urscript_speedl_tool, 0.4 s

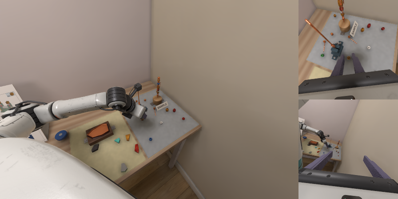R 393 32 -53, -27 34 90, 89 -26 37, 128. L -42 470 386, 26 87 42, 85 0 -53, 30. Base. Head 28 43. Camera 520, 0 68 74, 100 0 0

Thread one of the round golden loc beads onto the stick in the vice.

speedl(in_tool([0.000, 0.000, 0.000, 0.00, 0.00, 0.00]), a=5) # right
rq_move(0) # right
speedl(in_tool([-0.003, 0.001, 0.008, 0.00, 0.01, 0.00]), a=5) # left
rq_move(195) # left
set_base([0.000, 0.000, 0.000])
set_head([0.00, 0.00])
